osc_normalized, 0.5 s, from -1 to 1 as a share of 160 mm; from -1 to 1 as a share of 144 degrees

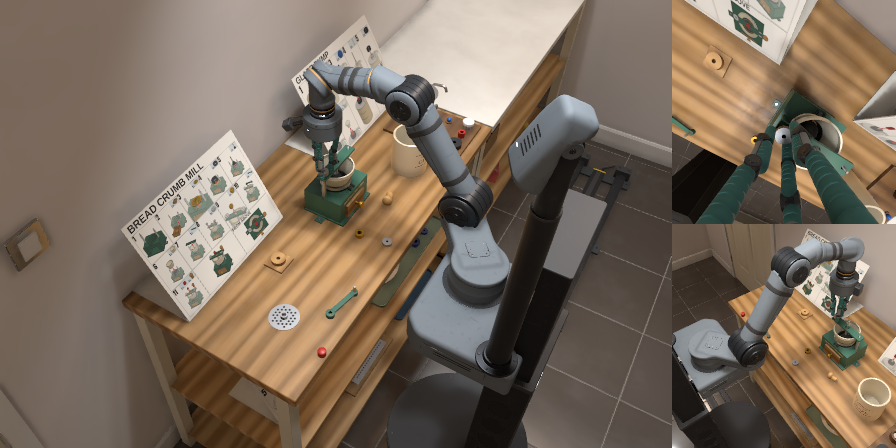R 560 -133 177, 0 0 -100, 97 -26 0, 26. Base. Camera -157 994 1423, 35 -58 -74, -86 -52 0

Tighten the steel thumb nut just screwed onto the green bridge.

[0.000, 0.000, 0.000, 0.000, -0.001, -0.445, 0.75, 0.000, 0.000, 0.000]
